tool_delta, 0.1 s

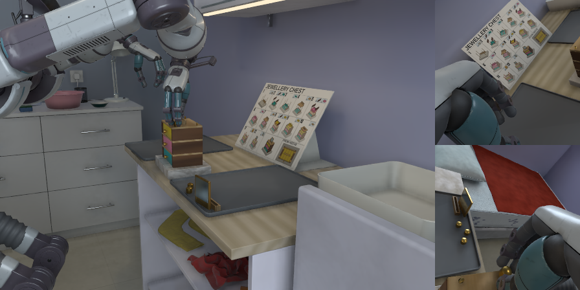R -128 203 1208, -5 100 -3, -26 -4 -96, 11, tips 21 42 153, 34 73 155, 9 75 154. L -273 118 1597, 5 100 0, -100 5 8, 28, tips 22 -34 153, 34 -83 155, 9 -82 154. Base. Camera 388, 0 23 97, 100 0 0

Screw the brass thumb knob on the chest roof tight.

R501500500501499524489t501511496i499495498m499492498 L500500500500500500501t500500500i500500500m500500500 B500500500
